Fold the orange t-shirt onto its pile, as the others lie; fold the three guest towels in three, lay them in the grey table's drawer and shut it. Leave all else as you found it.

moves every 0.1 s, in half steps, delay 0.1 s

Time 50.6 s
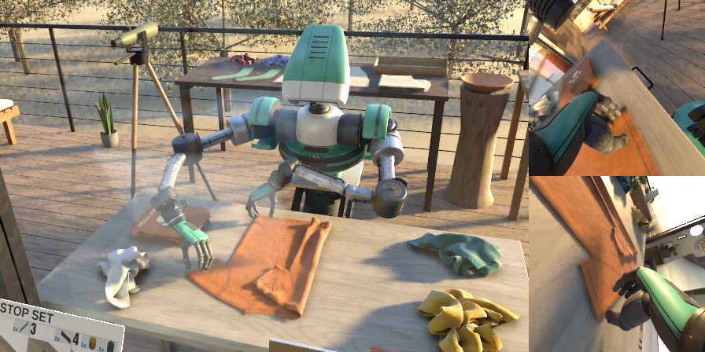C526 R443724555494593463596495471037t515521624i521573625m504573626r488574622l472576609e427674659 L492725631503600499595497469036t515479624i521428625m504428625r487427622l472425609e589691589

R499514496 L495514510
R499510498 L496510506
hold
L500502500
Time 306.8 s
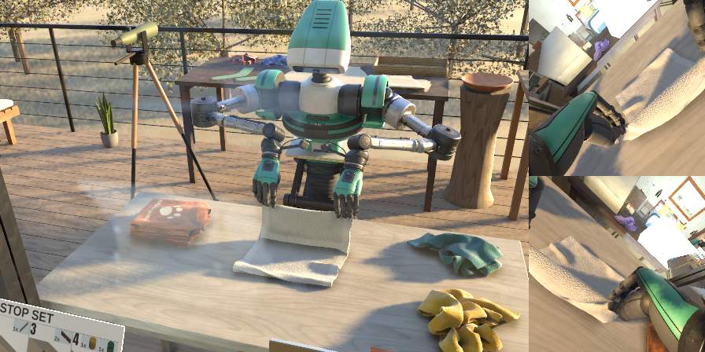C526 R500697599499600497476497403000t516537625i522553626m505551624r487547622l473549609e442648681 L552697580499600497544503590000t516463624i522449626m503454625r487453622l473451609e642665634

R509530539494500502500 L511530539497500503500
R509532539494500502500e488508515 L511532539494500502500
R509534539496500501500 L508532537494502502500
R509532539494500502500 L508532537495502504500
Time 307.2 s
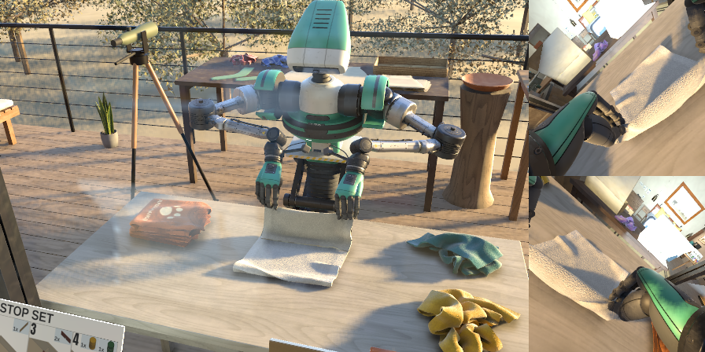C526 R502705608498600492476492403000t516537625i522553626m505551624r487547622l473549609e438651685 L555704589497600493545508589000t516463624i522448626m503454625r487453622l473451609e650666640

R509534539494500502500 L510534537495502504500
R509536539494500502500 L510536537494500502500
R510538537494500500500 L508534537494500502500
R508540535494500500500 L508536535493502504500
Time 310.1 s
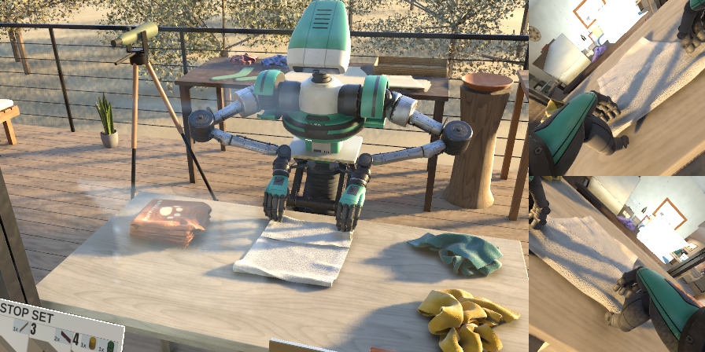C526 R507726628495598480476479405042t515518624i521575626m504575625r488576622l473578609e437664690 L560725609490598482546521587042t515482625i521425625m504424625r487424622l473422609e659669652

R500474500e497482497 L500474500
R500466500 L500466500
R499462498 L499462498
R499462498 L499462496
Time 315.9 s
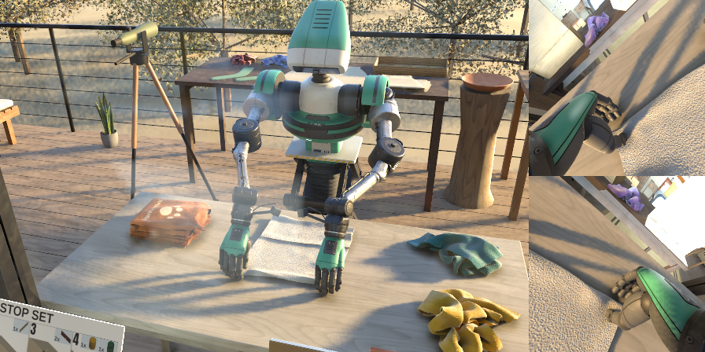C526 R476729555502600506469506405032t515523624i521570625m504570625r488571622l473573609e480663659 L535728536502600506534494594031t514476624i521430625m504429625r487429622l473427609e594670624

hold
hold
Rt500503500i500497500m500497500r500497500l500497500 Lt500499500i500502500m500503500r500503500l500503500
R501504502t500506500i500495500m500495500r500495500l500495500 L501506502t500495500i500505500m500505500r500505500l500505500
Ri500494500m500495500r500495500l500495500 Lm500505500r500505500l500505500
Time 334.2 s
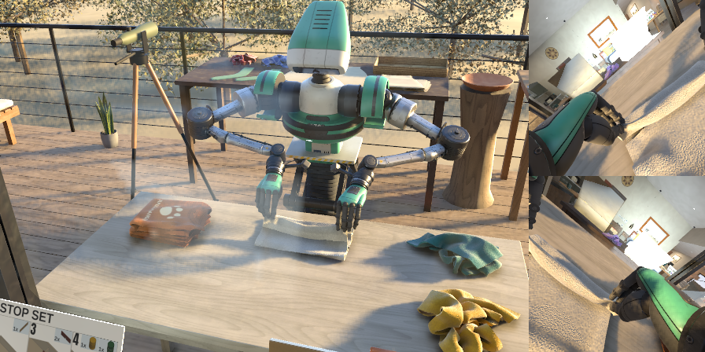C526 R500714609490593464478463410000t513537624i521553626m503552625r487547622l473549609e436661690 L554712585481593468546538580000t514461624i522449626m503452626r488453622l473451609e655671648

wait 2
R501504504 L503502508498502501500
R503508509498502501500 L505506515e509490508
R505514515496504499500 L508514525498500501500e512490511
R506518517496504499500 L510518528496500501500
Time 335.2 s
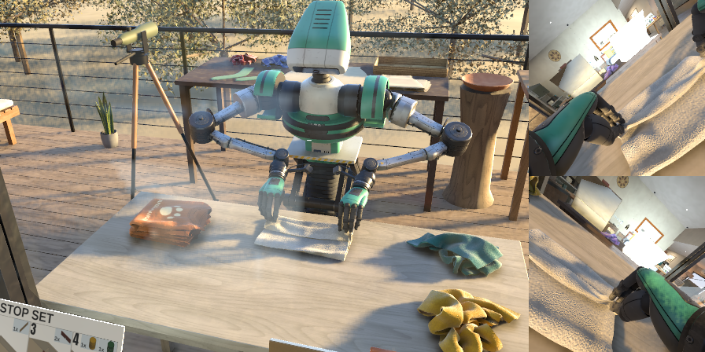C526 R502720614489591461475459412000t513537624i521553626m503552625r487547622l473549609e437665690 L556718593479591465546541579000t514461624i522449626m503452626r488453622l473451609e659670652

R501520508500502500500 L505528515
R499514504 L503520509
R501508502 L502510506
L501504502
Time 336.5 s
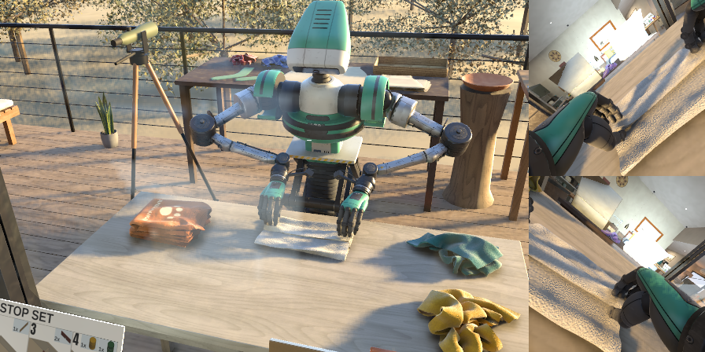C526 R502724615489591461475459412032t515523624i521570625m504571625r487568622l472570610e438668690 L558723596479591465546541579032t515477625i521430625m504430626r487430622l472428610e660671654

Rt500499500 Lt500502500i500499500
hold
R501498502 L501498502t500499500
R502498506l500501500 L502498506
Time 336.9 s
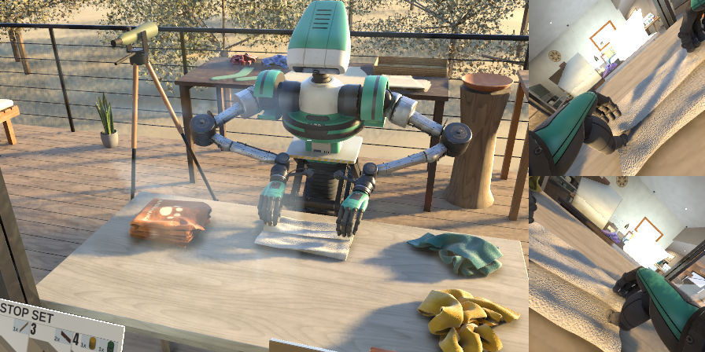C526 R502724616489591461475459412034t515522624i521572625m504572625r488572621l472573609e438668690 L558723596479591464546541579035t515478624i521428625m504428625r488428622l472426610e660671654

R503498508 L503498508
R503498509 L503498509
R503496509 L503498509
R504496511502498499500 L504496511502502499500
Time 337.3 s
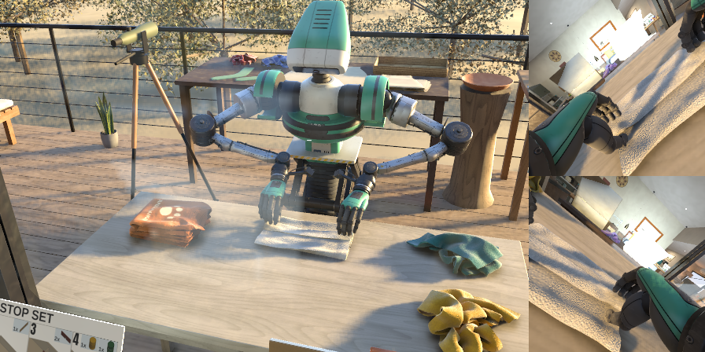C526 R503723617489591461475459412034t515522624i521572625m504572625r488572621l472574609e438669691 L558723597479591464546541579034t515478624i521428625m504428625r488428622l472426610e660671655

R503494514508492499500e490484508 L505494515509504495500
R502492518514488497500e487474511 L508492516512508492500
R503490522518488496500 L509492520514510491500
R505490526518488496500 L510490524515512489500
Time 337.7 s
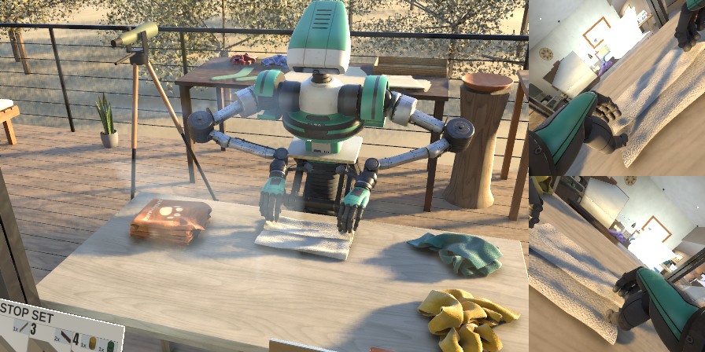C526 R504722621493595469480468407034t515522624i521572625m504572625r488572621l472574609e435665693 L560722601482594472552533579034t515478624i521428625m504428625r488428622l472426610e662666656

R505488528518486496500 L512486523515512489500
R503486527518486496500 L513484521516510490500
R499482523514490497500 L513482519512508492500
R497480522510492499500 L514480516508506493500
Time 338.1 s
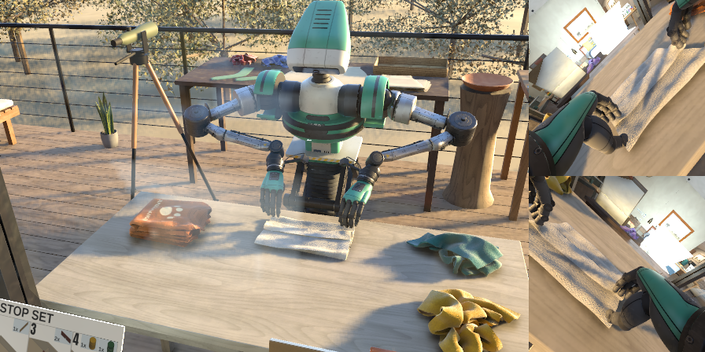C526 R504719627497598480488479403034t515522624i521572625m504572625r488572621l472574609e432660698 L563719606488598483560521577034t515478624i521428625m504428625r488428622l472426610e664661657

R492474522508494499500 L517476513507504496500
R490468520 L518470511506502498500
R487464519504498499500 L520464508504502499500
R487462517504496499500 L519464506503504497500
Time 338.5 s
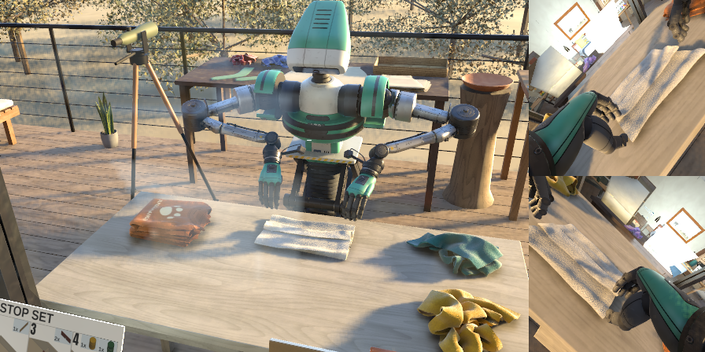C526 R503714631498599483491483402034t515522624i521572625m504572625r488572621l472574609e430658701 L566714609489599487562516577034t515478624i521428625m504428625r488428622l472426610e666657659

R486466515 L518468504
R487472511503498501500 L513472502502502499500
R490480508504498501500 L511478501
R494484502 L508484499502500499500
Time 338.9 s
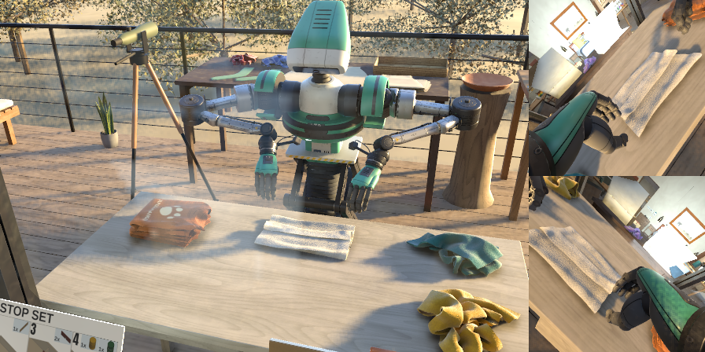C526 R500707635499599486493486401034t515522624i521572625m504572625r488572621l472574609e427653708 L570707610491599489564515576034t515478624i521428625m504428625r488428622l472426610e669650663

R496490501 L504492501
hold
R500500500
hold
hold
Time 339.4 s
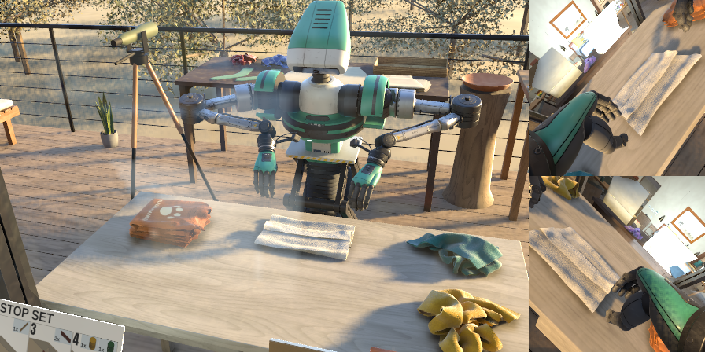C526 R499706635499599486493486401034t515522624i521572625m504572625r488572621l472574609e427653708 L570706610491599490563514576034t515478624i521428625m504428625r488428622l472426610e669649664

hold
R499500498499498498500t500493500i500506500m500507500r500507500l500507500 L501498497500502500500
R497500497497494499500t500487500i500512500m500512500r500512500l501511500 L505498496
R494498496496492499500t500483500i500516500m500516500r500515500l500516499 L508496493500504500500
R494498496493488498500t500485500i500515500m500514500r500515500l500514498e495492523 L510496492500504500500
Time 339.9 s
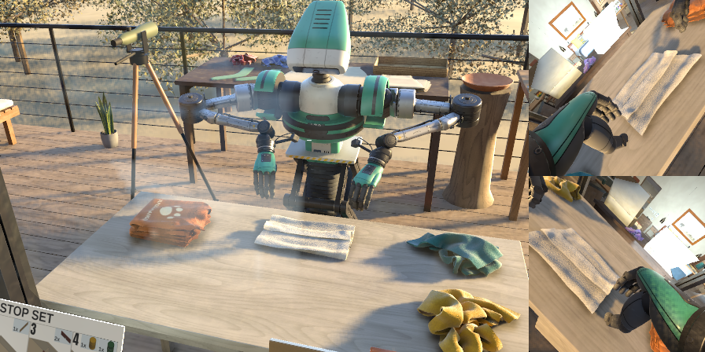C526 R499706634500599485497485401057t515511624i521583625m504583625r488583621l473586609e426653710 L571705609491599490565514575034t515478624i521428625m504428625r488428622l472426610e669648665

R493500492492484496500 L513494489500506500500
R492500488492482494500 L516494486500508500500
R490500484490480495500r500501500 L520490483498508501500
R490500482490478495500 L521490482498510501500
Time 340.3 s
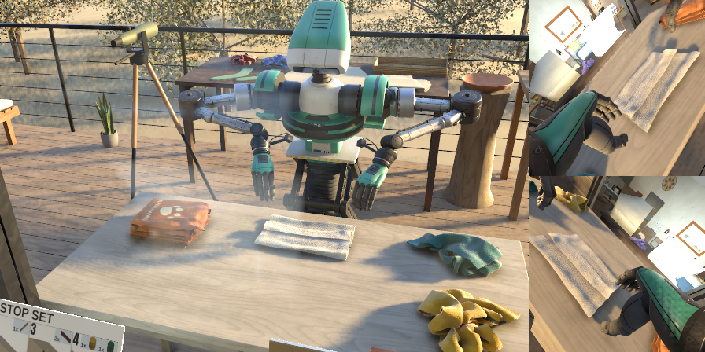C526 R498706632505598480507480402075t515502624i521592625m504592625r488593621l472594608e425652715 L574704607490599490568514572034t515478624i521428625m504428625r488428622l472426610e670646666

R489500480490476495500 L525490481498510501500
R489502480490476495500 L525490481501510502500
R491502480489476493500 L527488480501510502500
R491502480489476493500 L527488480500510500500
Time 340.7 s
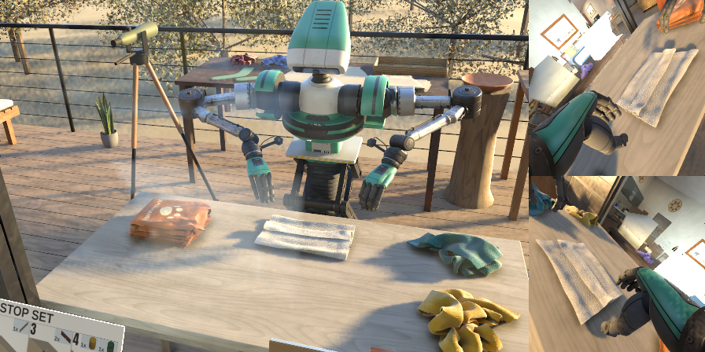C526 R496706627514595473525471408076t515501624i521592625m504592625r488593621l472594608e424652722 L580702602488599490574515566034t515478624i521428625m504428625r488428622l472426610e671642670

R491502480490476495500 L527488480498508501500
R491502480488476496500 L527488480498510501500
R491504480488476496500 L529488480500510500500
R494504481489474493500 L529486480500510500500
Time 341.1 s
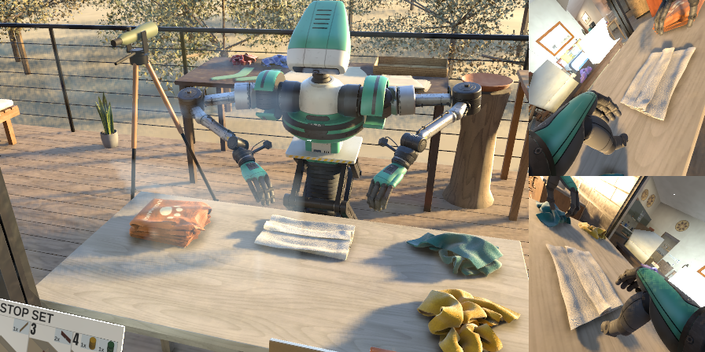C526 R494707622522592469540462416076t515501624i521592625m504592625r488593621l472594608e424651723 L586699598488599491578516560034t515478624i521428625m504428625r488428622l472426610e672640672

R499506484491474492500e504448467 L526488483500508500500
R492504482491484497500e505452471 L522490484500508500500
R487500486494494500500e501490491 L521490487499508503500e502500499
R495502497497496499500e501512504 L512492492e503502501
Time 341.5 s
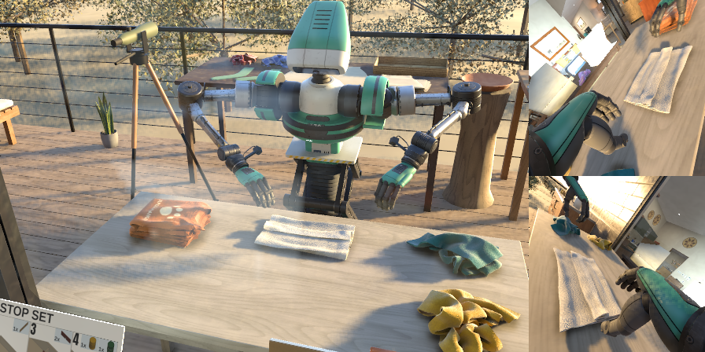C526 R493707618529590466548456424076t515501624i521592625m504592625r488593621l472594608e425644718 L590697594487599491581516556034t515478624i521428625m504428625r488428622l472426610e672640673

L504498499500502500500
hold
hold
hold
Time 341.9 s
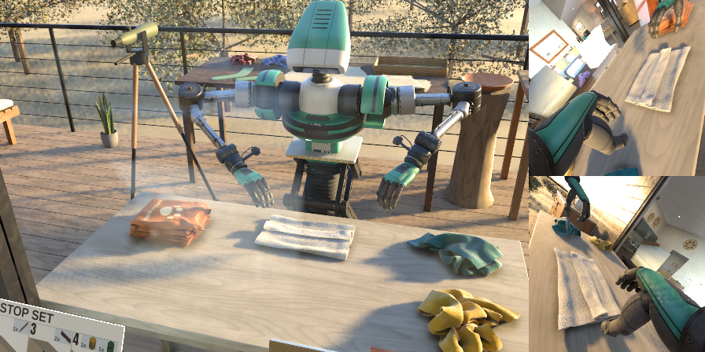C526 R493708618530589466549455425076t515501624i521592625m504592625r488593621l472594608e425646719 L591697594486599491582516554034t515478624i521428625m504428625r488428622l472426610e672640673

hold
R499498498503502501500
R499498496507506502500
R497498492510510505500
R496500489513514506500
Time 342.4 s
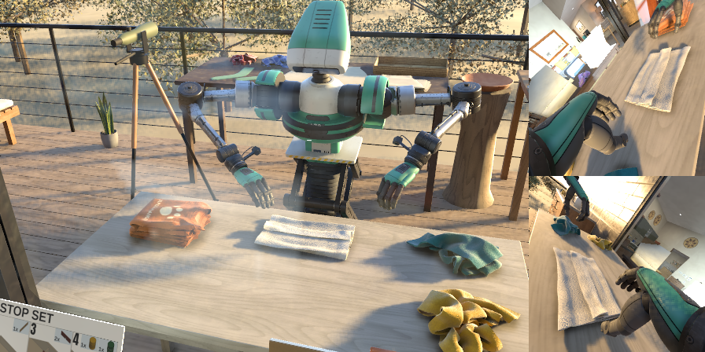C526 R493708618528591469548458423076t515501624i521592625m504592625r488593621l472594608e425645717 L591697594486599491582516554034t515478624i521428625m504428625r488428622l472426610e672640673

R493500485517518507500
R492500482521520506500
R494500481522522508500
R494500483522522508500
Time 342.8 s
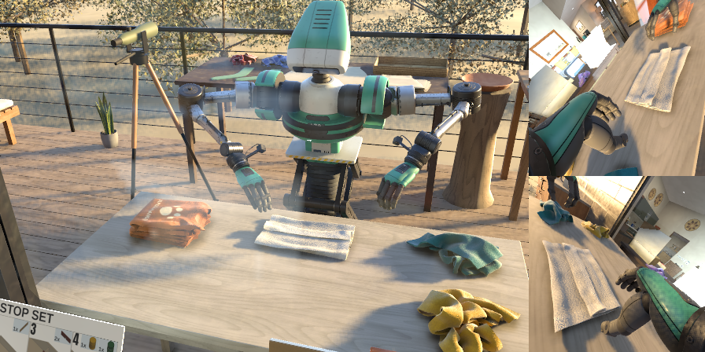C526 R491708615520595478538472412076t515501624i521592625m504592625r488593621l472594608e426646713 L591697594486599491582516554034t515478624i521428625m504428625r488428622l472426610e672640673

R496500487520522508500
R496502489520522510500
R496504489522522509500
R499506490522522509500
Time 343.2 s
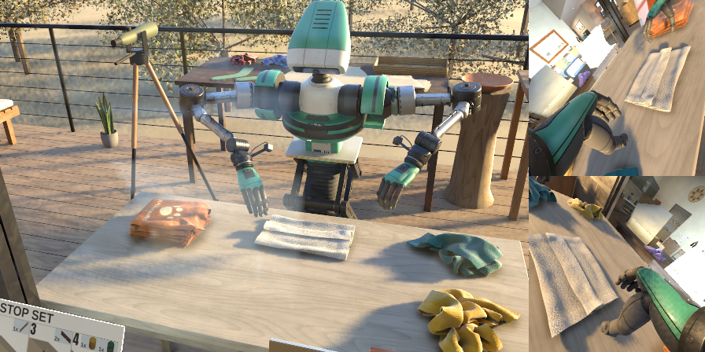C526 R490709613512599489526486405076t515501624i521592625m504592625r488593621l472594608e427644707 L591697594486599491582516554034t515478624i521428625m504428625r488428622l472426610e672640673

R499508492522522508500
R500510494522522508500
R498518494522522509500
R501526496522520509500e524492454
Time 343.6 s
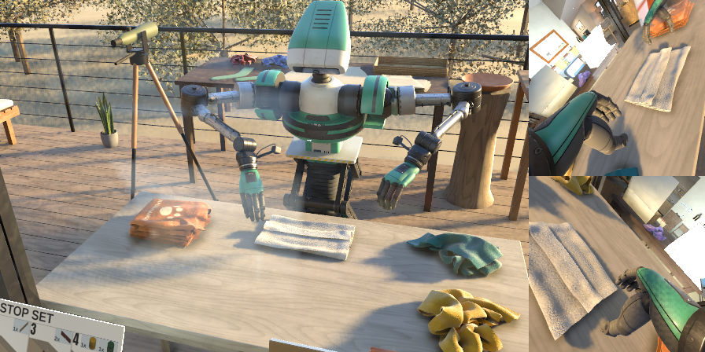C526 R489711611506600504511503401076t515501624i521592625m504592625r488593621l472594608e431642698 L591697594486599491582516554034t515478624i521428625m504428625r488428622l472426610e672640673

R501538497519518506500e524496458
R501542497515514506500
R500538500510510505500
R500526500506508504500
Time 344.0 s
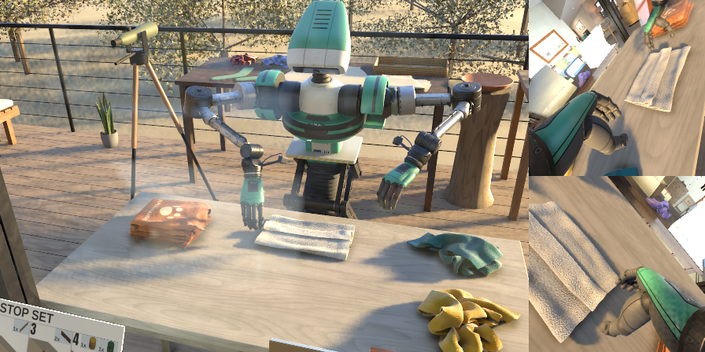C526 R489719611502598519496519402076t515501624i521592625m504592625r488593621l472594608e436642688 L591697594486599491582516555034t515478624i521428625m504428625r488428622l472426610e672640673

R500512500503504501500
hold
R500500500
hold
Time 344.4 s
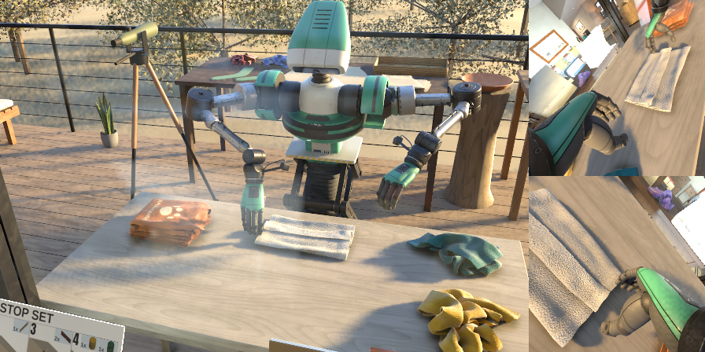C526 R489722611501598521493521402076t515501624i521592625m504592625r488593621l472594608e437643687 L591697594486599491582516554034t515478624i521428625m504428625r488428622l472426610e672640673

hold
R500498500502500499500
hold
R500498500503500501500
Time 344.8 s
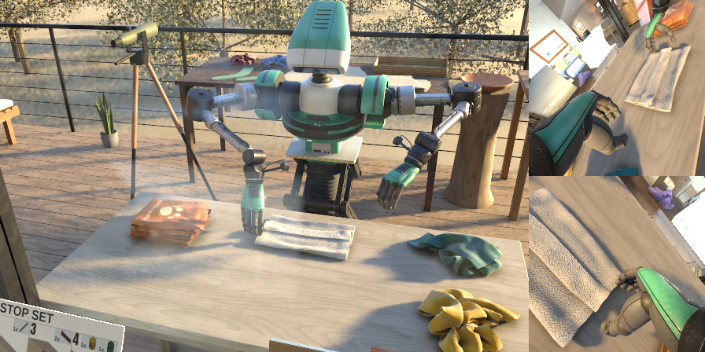C526 R489722611502598522493522403076t515501624i521592625m504592625r488593621l472594608e437643687 L591697594486599491582516554034t515478624i521428625m504428625r488428622l472426610e672640673

R500500500504500501500
R502500499506500500500
R502500499506500500500
R501498502508500499500
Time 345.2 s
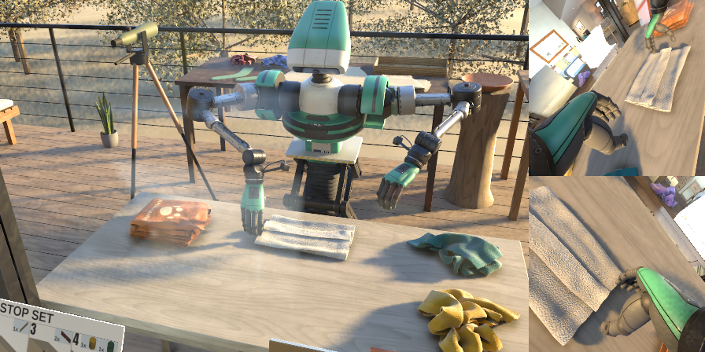C526 R489722611501597524493524403076t515501624i521592625m504592625r488593621l472594608e438643686 L591697594486599491582516554034t515478624i521428625m504428625r488428622l472426610e672640673

R501500504510500499500
R501500504510500499500
R504500505510500499500
R505500509508500499500
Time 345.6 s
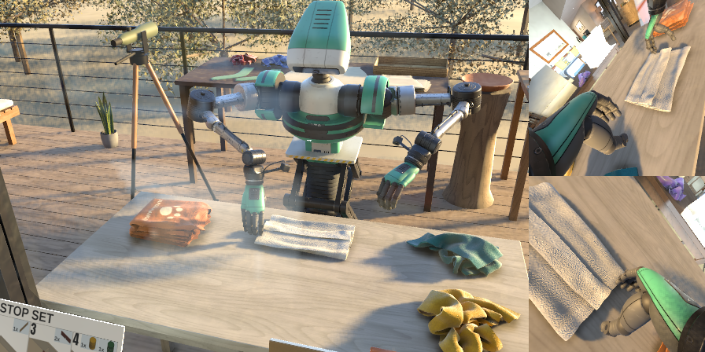C526 R490722612502595531493531405076t515501624i521592625m504592625r488593621l472594608e439643685 L591697594486599491582516554034t515478624i521428625m504428625r488428622l472426610e672640673

R506500511506500500500
R508498516504500501500
R510498522504500501500
R508498523
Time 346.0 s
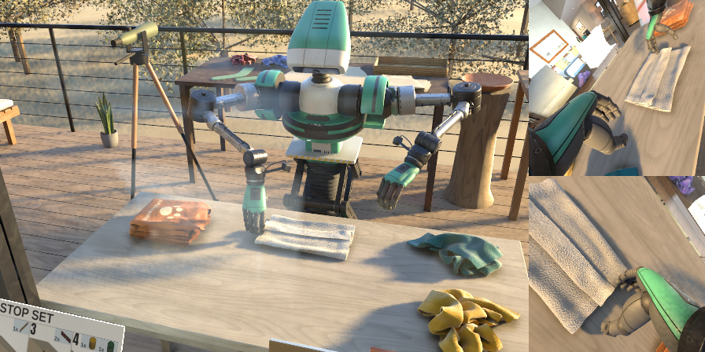C526 R491722615502593536493536407076t515501624i521593625m504592625r488593621l472594608e439642684 L591697594486599491582516554034t515478624i521428625m504428625r488428622l472426610e672640673

R510496522502500499500
R511496520502500499500e497490505
R513496519
R513494519
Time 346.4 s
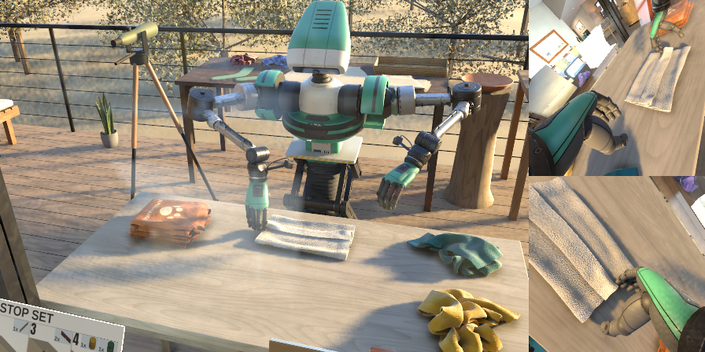C526 R493721620502593537493537407076t515501624i521593625m504592625r488593621l472594608e439641685 L591696594486599491582516554034t515478624i521428625m504428625r488428622l472426610e672640673

R513496519
R513494519
R511494520
R513496519
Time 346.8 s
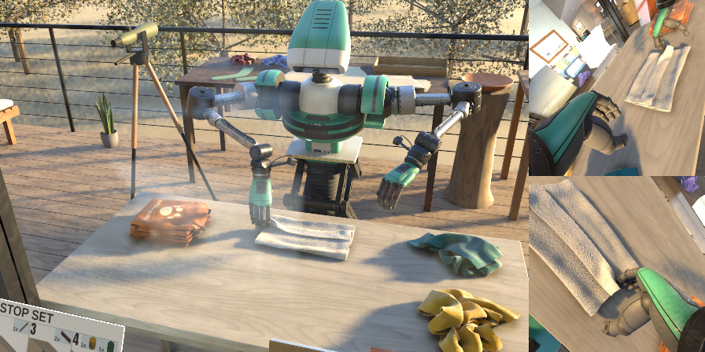C526 R496720624502593537493537407076t515501624i521593625m504592625r488593621l472594608e438640687 L591697594486599491582516554034t515478624i521428625m504428625r488428622l472426610e672640673

R513496519
R513496519
R514496516
R514496516
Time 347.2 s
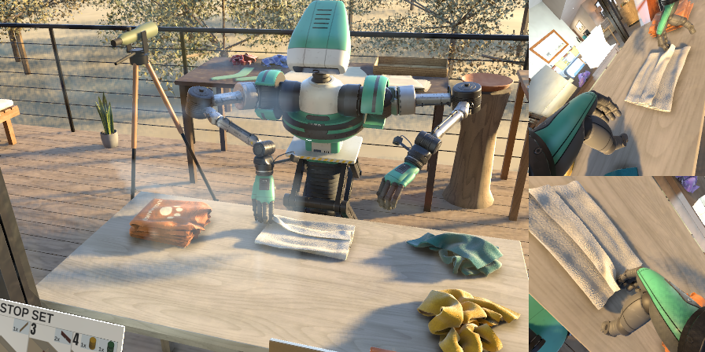C526 R499719628502593537493537408076t515501624i521593625m504592625r488593621l472594608e437640687 L591697594486599491582516554034t515478624i521428625m504428625r488428622l472426610e672640673

R514496516
R514496516
R515496514
R513498513e503492497
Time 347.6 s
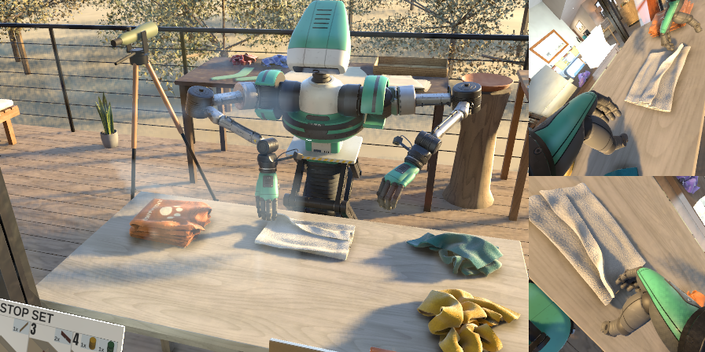C526 R502719631502593537493537408076t515501624i521593625m504592625r488593621l472594608e437640687 L591697594486599491582516554034t515478624i521428625m504428625r488428622l472426610e672640673

R511498509
R509498508
R508498506
R506500504
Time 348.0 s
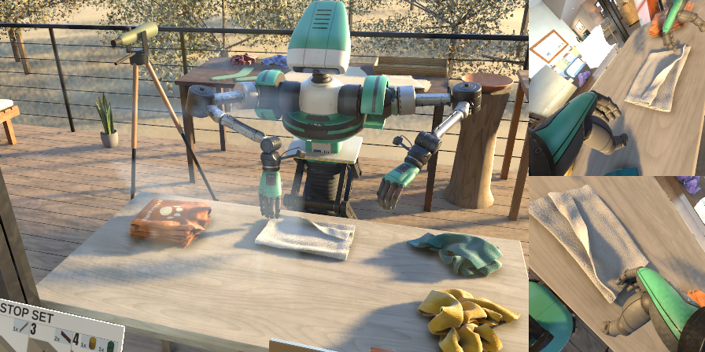C526 R504718633502593537493538408076t515501624i521593625m504592625r488593621l472594608e438639687 L591697594486599491582516554034t515478624i521428625m504428625r488428622l472426610e672640673

R506500504
hold
hold
hold
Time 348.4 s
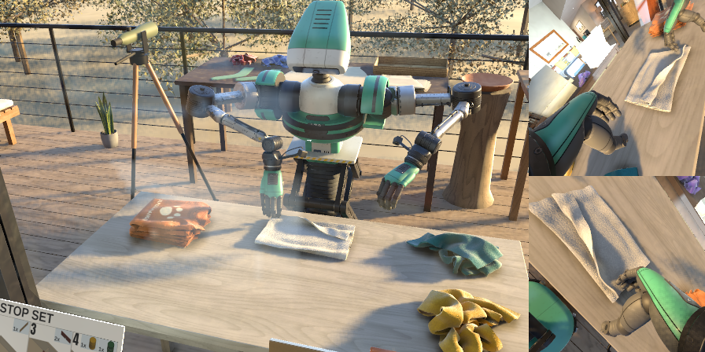C526 R505718634502593537493538408076t515501624i521593625m504592625r488593621l472594608e438639686 L591697594486599491582516554034t515478624i521428625m504428625r488428622l472426610e672640673

R502498499
R506498498 L502500499
R511500496 L506500498
R515500495 L506498498
R518500492 L508498497
